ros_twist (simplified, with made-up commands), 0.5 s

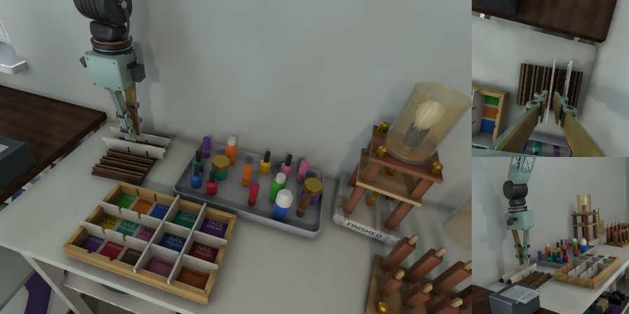R 736 374 97, 1 0 -100, 75 66 0, 17. Base. Camera 556 -288 589, 50 55 -67, 79 -61 9

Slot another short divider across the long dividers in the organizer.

twist: {linear: {x: 0.001, y: -0.002, z: -0.075}, angular: {x: 0.02, y: 0.01, z: 0.00}}
gripper: {position: 0.017}
cmd_vel: {linear: {x: 0.000, y: 0.000}, angular: {z: 0.000}}
